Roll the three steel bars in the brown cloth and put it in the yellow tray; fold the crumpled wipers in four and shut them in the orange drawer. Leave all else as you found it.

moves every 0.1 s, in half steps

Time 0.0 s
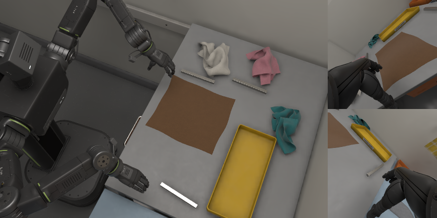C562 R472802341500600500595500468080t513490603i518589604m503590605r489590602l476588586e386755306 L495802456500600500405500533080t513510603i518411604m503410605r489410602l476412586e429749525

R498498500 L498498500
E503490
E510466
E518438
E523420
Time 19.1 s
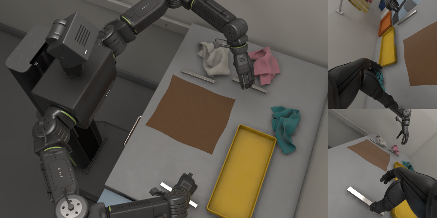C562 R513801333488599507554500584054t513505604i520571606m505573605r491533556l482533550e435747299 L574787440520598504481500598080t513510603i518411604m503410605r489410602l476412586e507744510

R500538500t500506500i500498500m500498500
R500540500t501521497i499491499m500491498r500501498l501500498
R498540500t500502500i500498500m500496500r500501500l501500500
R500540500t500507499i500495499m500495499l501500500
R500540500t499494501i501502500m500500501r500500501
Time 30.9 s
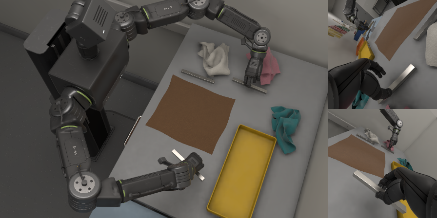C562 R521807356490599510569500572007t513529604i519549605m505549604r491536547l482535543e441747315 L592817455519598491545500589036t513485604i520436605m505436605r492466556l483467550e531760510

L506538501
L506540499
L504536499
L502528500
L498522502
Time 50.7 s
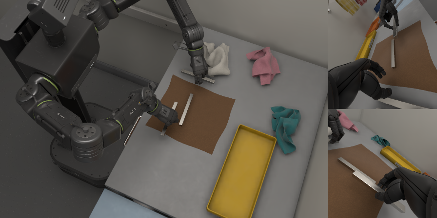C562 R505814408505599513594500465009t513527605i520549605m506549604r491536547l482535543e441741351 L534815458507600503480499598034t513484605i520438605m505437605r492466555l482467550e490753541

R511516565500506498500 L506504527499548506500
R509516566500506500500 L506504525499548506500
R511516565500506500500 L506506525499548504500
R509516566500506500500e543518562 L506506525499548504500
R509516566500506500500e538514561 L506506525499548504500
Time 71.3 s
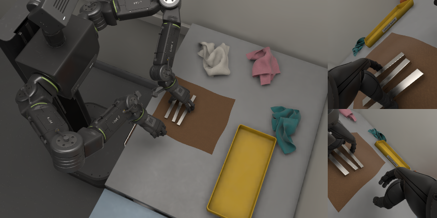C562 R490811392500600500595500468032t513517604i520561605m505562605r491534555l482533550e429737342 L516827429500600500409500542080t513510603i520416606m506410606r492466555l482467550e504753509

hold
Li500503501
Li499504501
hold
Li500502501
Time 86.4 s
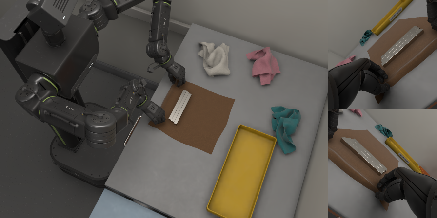C562 R492827414500600500590500457007t513530605i520550606m505550605r491534556l482533550e450744362 L512827458501600500410501543008t513472605i520451606m506451605r492466556l482467550e492758540

R503504497t500506500i500493500m500495500 L503504495t499495500i500508499m500506500
R503504497t500507499i500493499m500494499 L503504495500500502500t500495500i500508499m500506500
Rt500508499i500492498m500494499 Lt500495500i500507498m500506500
Rt499504499i499492498m500497499 Lt500494499i499506498m500506499
Rt500507498i499496499 Lt500497499m500505499
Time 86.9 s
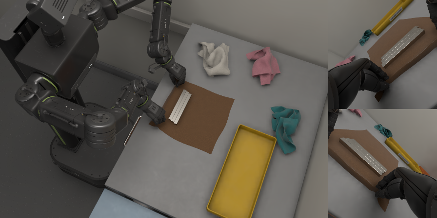C562 R492827414500600500590500457002t513531606i522544606m506547606r491534556l482533550e450744362 L513827457500600500410500543000t513470606i522456606m506457606r492466556l482467550e492758539

Rt501519493i497493497m499492496r500500499l500500499 Lt501485495i496508497m499506496r500500499l500500499
Rt502530487i495488494m499487493r500500497l500500498 L500504500t503474489i495512495m498511493r500500497l500500498
Rt504537482i495485493m498483491l501500498 Lt504467484i494516493m497514491l501500498
Rm498485492l501500498 Ll501500498
Rr500500498l501501498 Li496516492r500500498l501499498
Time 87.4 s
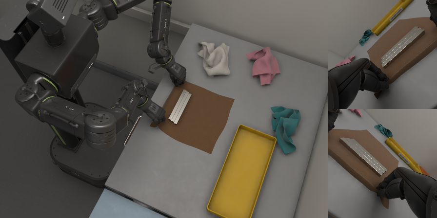C562 R493827414500600500590500457000t509534605i519542605m506545605r492534553l482533548e450744362 L513827457500600500410500543000t512469605i520459605m506458606r492466553l483467548e492758539

Rr500500498 Lt504467483r500500498
Rr500500498l500500498 Lr500500498l500500498
Rr500500498l500500498 Lr500500498l500500498
Rr500500498 Lr500500498
Rr500500498l500500498 Lr500500498l500500498
Rr500501498 Lr500500498
R499500496l500501498 L498502500l500499498
R499496496e499492504 L500498500r500499498
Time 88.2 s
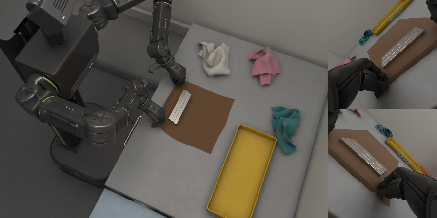C562 R493827414500600500590500457000t509534605i519542605m506545605r492534548l482534544e450744362 L513827457500600500410500543000t512468605i520458605m506458606r492466549l482467544e492758539

R501492496r500501499 L502494500
R502486498 L502488500
R503482495 L502484498r499499499l500499500
R503480495r500501499 L502480498
R505480495 L505480495
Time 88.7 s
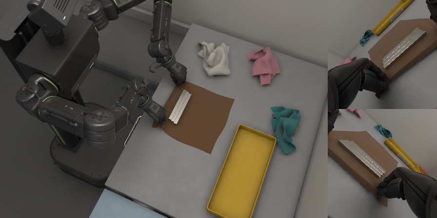C562 R493825413500600500591500457000t509534605i519542605m506545605r492535547l482535543e449742362 L514825457500600500410500543000t512468605i520458605m506458606r491465547l482465543e492757539

R507482494 L507482496r500499500
R509484494 L509484494
R510486492 L509486494
R508488492 L507488494
R506490492 L505490497
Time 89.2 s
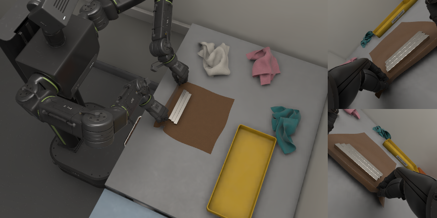C562 R496822412500600500590500457000t509534605i519542605m506545605r492536547l482535543e448740362 L516822456499600500410500543000t512468605i520458605m506458606r492464547l482465543e492756539

hold
R500496498
hold
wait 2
R500498498 L502496498
R503496497501500504500 L505496497500500502500
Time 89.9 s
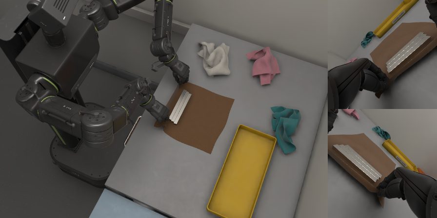C562 R496821412500600500590500457000t509534605i519542605m506545605r492536547l482535543e448740362 L516821455500600500410500543000t512468605i520458605m506458606r492464547l482465543e492755539

R512494497503500505500 L514494497503500505500
R518492496504500509500 L518492496504500509500
R521492493507500511500 L521492495507500511500
R521492491507500513500 L523492491507500513500e513480475
R520494489507500515500 L524494490507500515500
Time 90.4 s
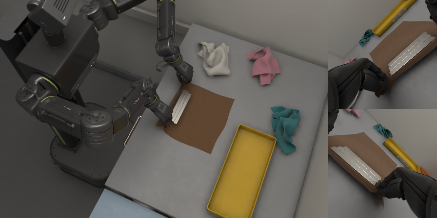C562 R499820412495600502590506457000t509534605i519542605m506545605r492536547l482535543e448740361 L519820455495600502410494543000t512468605i520458605m506458606r492464547l482465543e494754536

R522496489507500515500 L524496488507500515500
R524498488507500515500 L524498488508500517500
R524500488508500517500e505508503 L524500488508500517500
R522504487508500517500 L522502489508500517500
R522506487508500517500 L522504489508500517500
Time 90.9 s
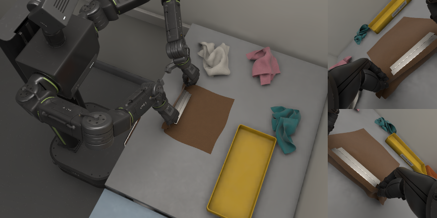C562 R504820410484598507589518458000t509535605i519542605m506545605r492536547l482535543e448741361 L524820453484598507411482543000t512468605i520458605m506457606r492464547l482465543e496751531

R520508487508500517500 L520506489510500516500
R520508487508500517500 L520508489510500516500
R518510488508500519500 L518510490510500516500
R518512490510500516500 L518510490508500517500
R514510491507500515500 L516508490505500515500
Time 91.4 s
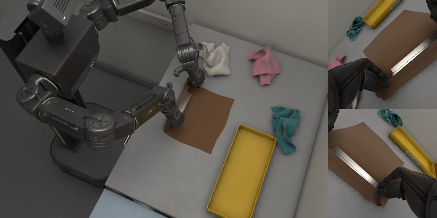C562 R508822408471595513586532459000t510535605i519542605m506545605r492536547l482535543e449746361 L528822451471595514415468541000t512468605i520458605m506457606r492464547l482465543e499751524

R510508492507500511500 L512506491505500511500
hold
L502502498
R500500498
hold
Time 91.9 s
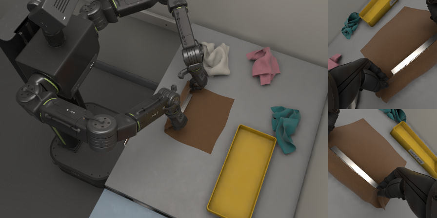C562 R510823407466593516584537460000t510535605i519542605m506545606r492536547l482535543e450748361 L530823450466593516416463540000t512468605i520458605m506457606r492464547l482465543e501751521

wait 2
R500498498
R500498498500500502500 L500498500500500502500
R503498495 L503498497
R507498494503500503500 L507500496503500503500
R509498494503500503500 L509500494503500503500
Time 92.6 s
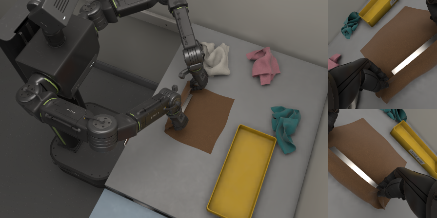C562 R510823407465592516583538460000t510535605i519542605m506545606r492536547l482535543e451749362 L531823450465592516417462540000t512468605i520458605m506457606r492464547l482465543e501751520

R509500494503500505500 L511500493503500503500
R509500494 L509500494503500503500
R509500494501500504500 L509500496503500503500
R507498494501500504500 L507500496503500503500
R505498495 L505498497
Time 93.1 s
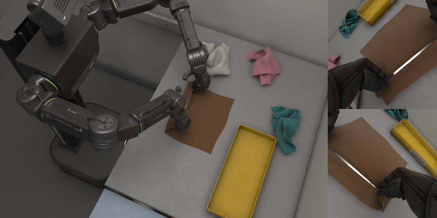C562 R513823406462591517582541461000t510535605i519542605m506545606r492536547l482535543e451750363 L533823449463591518418459539000t512468605i520459605m506457606r492464547l482465543e502752518

L503498497
hold
L500498500500500500500
hold
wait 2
Rt506529486i498487494m498488493 Lt504472486i496513494m498513492
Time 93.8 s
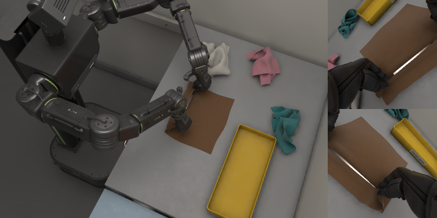C562 R513823405462591518582542461000t510535605i519542605m506545606r492536547l482535543e452751363 L534823448462591518418458539000t512468605i520459605m506457606r492464547l482465543e502752517

R500498498t504512494i501501499m499498497r500498502l500500501 L500498498t502487494i499501498m499501496r500500502l501501503
R501496496t503492499i502512500m499510499r500499504l501498505 L502496498t501506499i501487500m499488499r500503505l501503504
R505496495t504484500i503517501m498514500r500499505l500499504 L503496497t500514500i500483500m501483500r500502505l500501504
R505496495t503481500i502517499m498514500r500499504l500499503 L505496497t499518500i500482499m500483500r500501503l500501502
R505496497t501487500i501510499m499508500r500500502l500500501 L505496495t500512501i499490500m500491501r500500502l500500501
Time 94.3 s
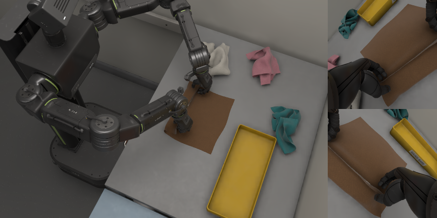C562 R514823405462591518582542461026t513520605i520559605m505559605r492534552l482533547e452751363 L535823448462591518418458539026t513480604i520441605m505441605r492466552l482467547e502752516

R503494497t500496499i500503499m500503500r500500502l500500501 L505494495t500504500i499497500m500497500r500500502l500500501
R503492497r500500502l500500501 L505492495l500500501
R505486495499500494500t500501500m500499500l500500501 L505486495497500495500m500501500r500500502l500500501e499488496
R509480494495500489500i500499500m500499500r500500502l500500501e498482500 L507478494493500489500r500500502l500500501e496486501
R509472494492500481500l500500501 L507472494492500483500l500500501
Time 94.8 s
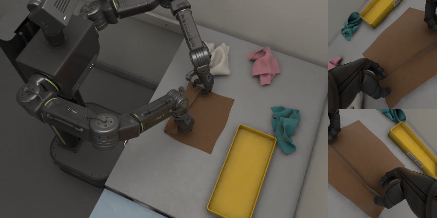C562 R516821404465592517583539460028t513519604i520560605m505560605r492534555l482533548e452750363 L536821447465592517417461540028t513481604i520440605m505440605r492466555l482467549e502751516

R509468494491500479500r500500501 L509466494491500479500l500500501
R509466494489500478500l501499501 L509464494491500477500
R509468494491500477500 L509466496489500478500
R507470494491500479500 L507470494489500480500l501500501
R505476495492500483500 L505476495492500483500
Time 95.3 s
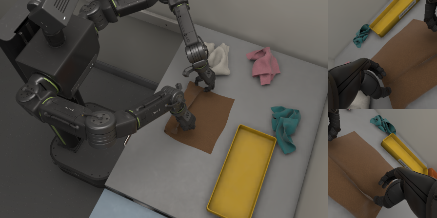C562 R519815403478597510588524458028t513519604i520560605m505560605r492534555l482532550e450744363 L539815446478597510413476542028t513481604i520440605m505440605r492466556l482467550e501748520

R502484498
L500490498
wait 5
L498498498
L497498497
hold
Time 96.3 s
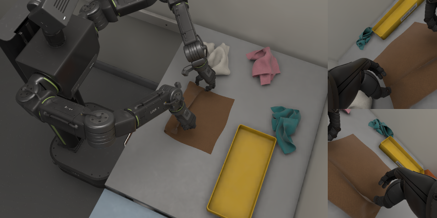C562 R519814403481598509588521458028t513519604i520560605m505560605r492534555l482532550e449742363 L540814446481598509412479542028t513481604i520440605m505440605r492466556l482467550e500748521

hold
hold
hold
R510502492500500498500 L511502493499500496500
R525506484499500494500 L526506486497500495500
R549514473495500489500e514520515 L549512473496500491500
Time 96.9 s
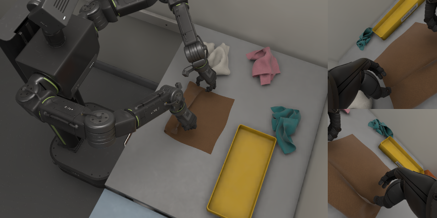C562 R520814402482598508589520458028t513519604i520560605m505560605r492534555l482532550e450743363 L541814445482598509412480542028t513481604i520440605m505440605r492466556l482467550e501748520

R567520462493500485500e519528522 L565518463493500487500
R578522456492500483500e523532528 L578524456492500483500
R584524454492500481500 L584524454492500481500
R586524452492500481500 L586526454491500479500
R584524452491500479500 L584524454491500479500e515532431
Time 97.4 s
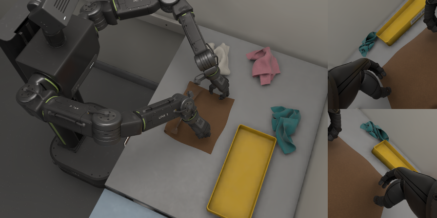C562 R536818394491600504590510457028t513519604i520560605m505560605r492534555l482532550e454749368 L556818436491600504410490543028t513481604i520440605m505440605r492466556l482467550e504752509

R571520459492500483500 L573522461492500483500e511530438
R555516469493500485500 L557516469495500485500e509526447
R532510480 L534510480e503518467
Le503510477
R505500495
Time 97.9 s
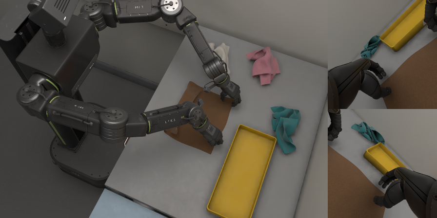C562 R547822388499600500590501457028t513519604i520560605m505560605r492534555l482532550e457756373 L568822431499600501410499543028t513481604i520440605m505440605r492466556l482467550e505756501

R500498498
hold
hold
R496504501 L496504501
R496512501 L496510501
R494520499 L494520501
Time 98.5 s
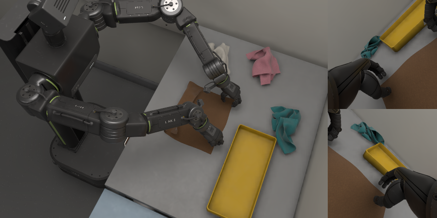C562 R547822388500600500590500457028t513519604i520560605m505560605r492534555l482532550e457757373 L568822430500600500410500543028t513481604i520440605m505440605r492466556l482467550e505757501

R494524499 L494524501
R494522499 L496522499
R496520499 L496518499
R496514499 L496512499
R498510498 L496508501
